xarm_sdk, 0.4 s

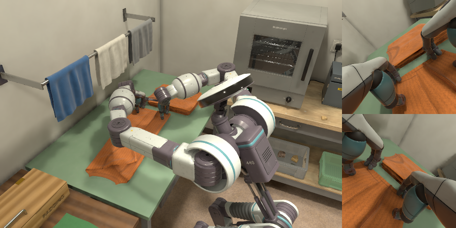R 707 -268 826, 1 -2 -100, 44 -90 2, 42, tips 21 27 153, 30 89 155, 5 89 154. L 877 -223 827, 1 -1 -100, -24 97 -2, 42, tips 21 -27 153, 30 -89 155, 6 -89 155. Base. Camera -285 977 1938, 49 -66 -57, -80 -61 1
right.set_servo_cartesian([707.3, -268.2, 825.8, 178.9, 0.0, 25.8])
right.set_gripper_position(300)
right.move_thumb(21.4, 26.6, 152.8)
right.move_index(30.1, 89.2, 154.6)
right.move_middle(5.3, 88.8, 154.3)
left.set_servo_cartesian([876.6, -223.4, 826.8, -179.1, 0.3, -166.0])
left.set_gripper_position(303)
left.move_thumb(20.8, -26.7, 153.1)
left.move_index(29.6, -89.3, 154.9)
left.move_middle(5.6, -89.5, 154.7)
base.move(0.0, 0.0, 0.0)

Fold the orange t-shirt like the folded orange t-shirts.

right.set_servo_cartesian([707.3, -268.2, 820.8, 179.0, 0.0, 25.7])
right.set_gripper_position(304)
right.move_thumb(21.5, 26.4, 152.9)
right.move_middle(6.4, 89.7, 154.2)
left.set_servo_cartesian([878.0, -224.0, 822.1, -178.8, 0.0, -166.0])
left.move_thumb(21.0, -27.1, 153.9)
left.move_middle(5.6, -89.8, 154.6)
base.move(-0.1, -0.1, 0.0)
